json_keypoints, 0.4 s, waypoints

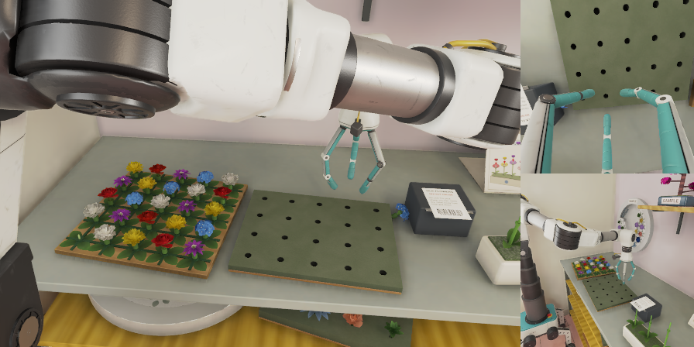R 561 -468 99, -1 0 -100, 65 76 0, 57, tips 0 -35 200, 31 18 200, -30 17 199. Base. Camera -250 -329 604, 85 7 -52, 9 -100 1
{"arm": {"points": [561.9, -468.8, 219.4, 536.1, -497.7, 99.4, 586.5, -439.3, 99.4], "thumb": [0.0, -35.0, 199.7], "index": [30.5, 17.8, 199.6], "middle": [-30.0, 17.2, 199.4]}, "base": [0.0, 0.0, 0.000]}

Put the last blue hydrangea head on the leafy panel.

{"arm": {"points": [569.2, -579.5, 204.5, 536.9, -601.7, 84.6, 601.0, -558.1, 84.3], "thumb": [0.0, -34.6, 199.4], "index": [31.0, 18.4, 199.5], "middle": [-30.1, 17.3, 199.3]}, "base": [0.0, 0.1, 0.000]}
